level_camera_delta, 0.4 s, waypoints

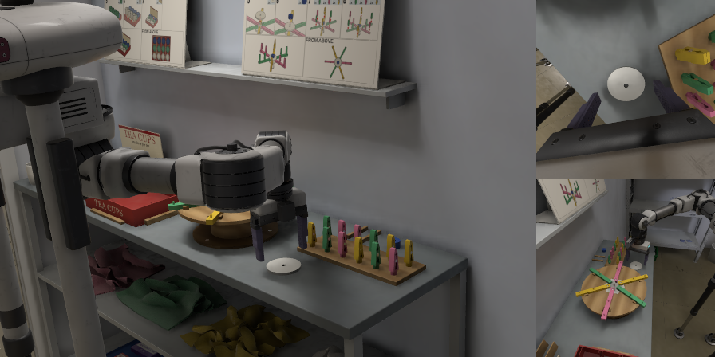R -14 598 1356, 1 100 0, 88 0 47, 92. Base. Camera 642, -2 31 95, 100 7 0

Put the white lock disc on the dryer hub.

R501530499501500500500 B500500500
